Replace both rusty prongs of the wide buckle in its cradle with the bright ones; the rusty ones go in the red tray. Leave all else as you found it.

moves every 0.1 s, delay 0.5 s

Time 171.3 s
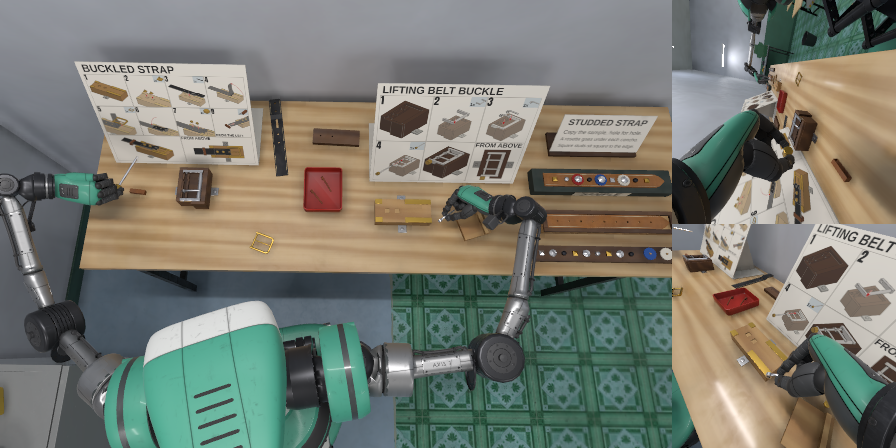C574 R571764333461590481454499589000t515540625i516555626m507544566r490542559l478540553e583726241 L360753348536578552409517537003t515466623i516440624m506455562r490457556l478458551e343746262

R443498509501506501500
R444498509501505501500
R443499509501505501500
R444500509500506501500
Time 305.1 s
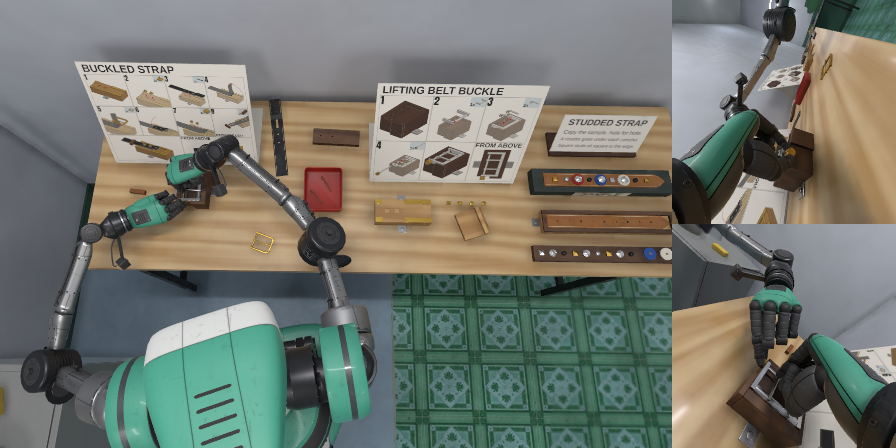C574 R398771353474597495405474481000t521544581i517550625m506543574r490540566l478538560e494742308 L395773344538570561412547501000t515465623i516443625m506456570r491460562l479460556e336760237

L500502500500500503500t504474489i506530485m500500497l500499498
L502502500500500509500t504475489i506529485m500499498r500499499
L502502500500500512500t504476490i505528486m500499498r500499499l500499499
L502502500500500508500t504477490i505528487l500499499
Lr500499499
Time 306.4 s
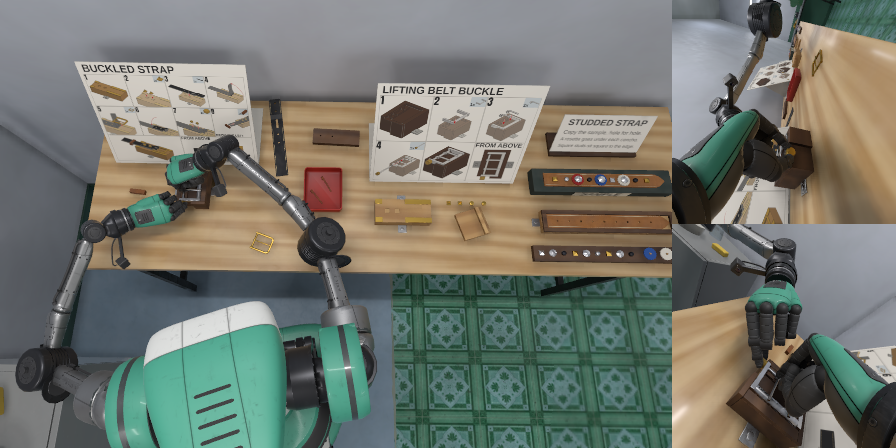C574 R398771353474597495405474481000t521544581i517550625m506543574r490540566l478538560e494742308 L395772344529573562407536502001t515465623i517443626m507455562r490458556l478458551e335757238

Ri499505501 Lt505477490i505528486
hold
hold
L501502500500500508500t506476490
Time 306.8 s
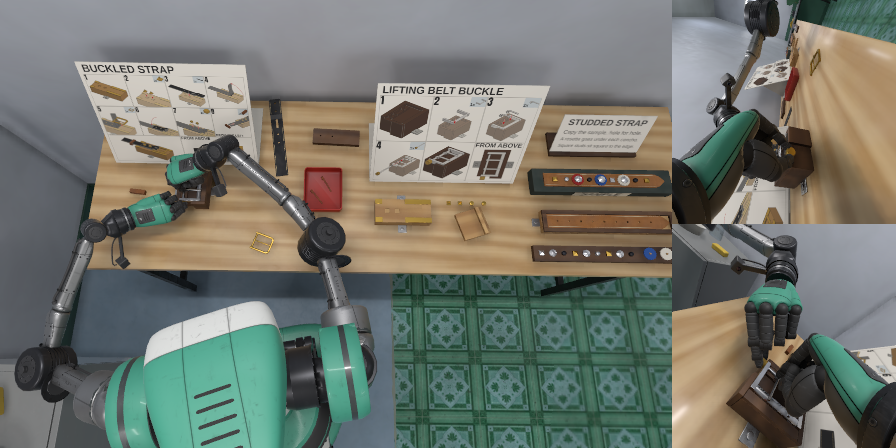C574 R398771353474597495405474481000t521544581i517550625m506543574r490540566l478538560e494742308 L395772344523575562404529501001t515465623i517443626m507455562r490457556l478458551e335755240

L502502500500500513500
L501502500500500511500t505475489i506529485
hold
Ri499505501
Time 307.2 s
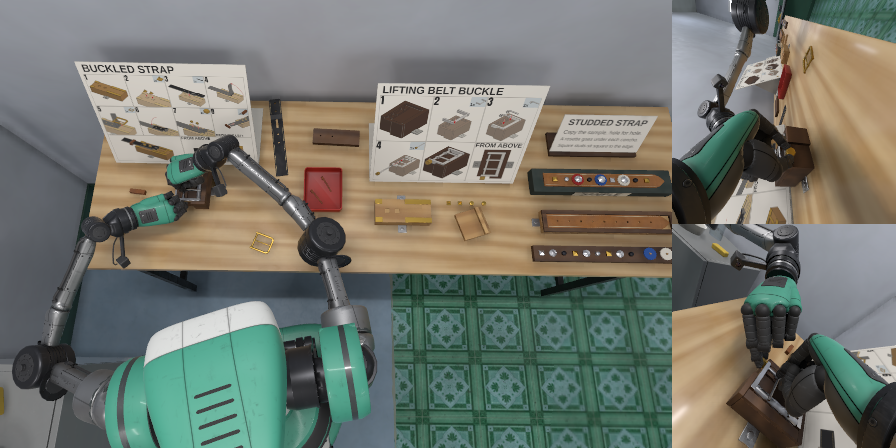C574 R398771353474597495405474481000t521544581i517550625m506543574r490540566l478538560e494742308 L395772343520576562403524501001t515465623i516443626m507455562r490457556l478458551e335755240

L499502501499500500500t505474489
Li506530485
hold
L499503500500500501500i506529485
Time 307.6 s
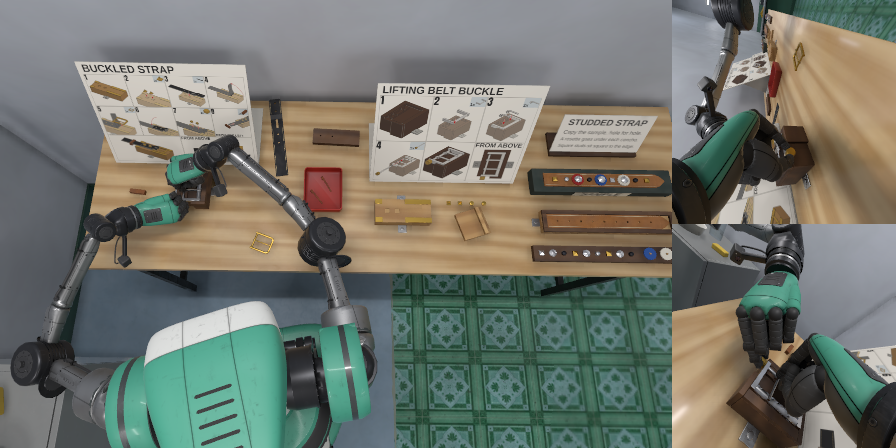C574 R398771353474597495405474481000t521544581i517550625m506543574r490540566l478538560e494742308 L396772343510578562401512501001t515465623i516443626m507455562r490457556l478458551e335753242

L500503500500500507500
L501502500500500512500t506475490
L500502501500500510500
hold
Lt505475489i506528486
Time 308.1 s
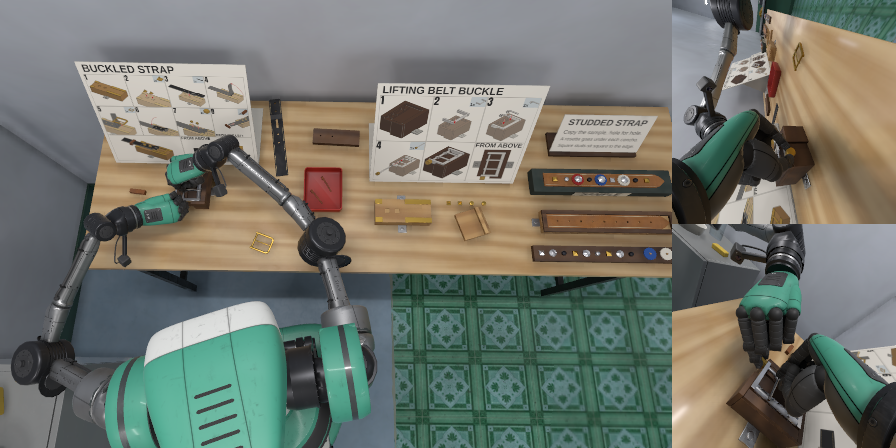C574 R398771353474597495405474481000t521544581i517550625m506543574r490540566l478538560e494742308 L396772343510578562401512502001t515465623i516443626m507455562r490457556l478458551e335753242

hold
hold
L500503500499500508500
L501504500499499513500
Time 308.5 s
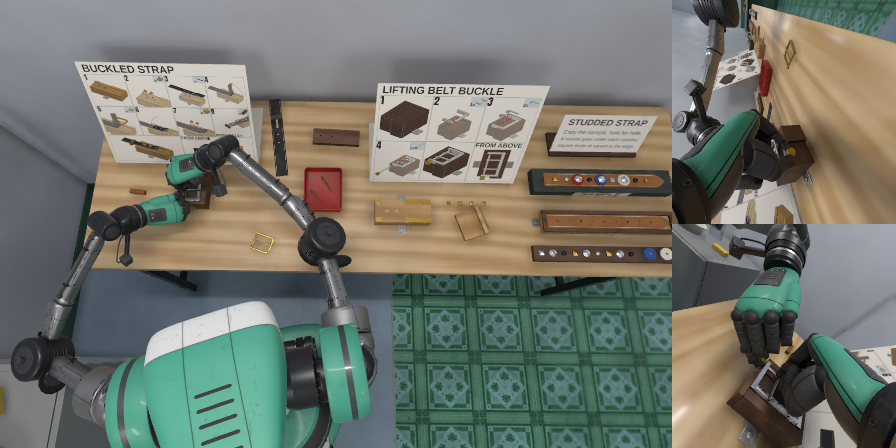C574 R398771353474597495405474481000t521544581i517550625m506543574r490540566l478538560e494742308 L396772343501578562400500502001t515465623i516443626m507455562r490457556l478458551e335752245

L500504501500499511500
hold
hold
L499504500499500507500e501495505
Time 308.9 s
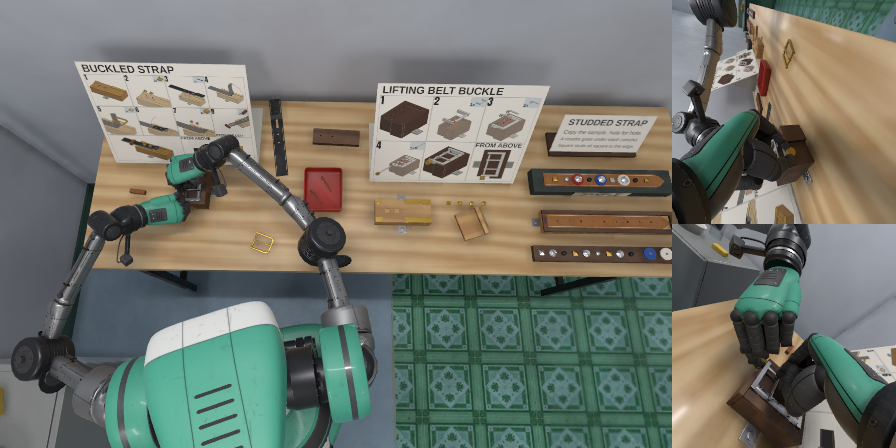C574 R398771353474597495405474481000t521544581i517550625m506543574r490540566l478538560e494742308 L396772343499578562400497502001t515465623i516443626m507455562r490457556l478458551e336752246

L500504501499500513500
L500504501500500511500
hold
hold
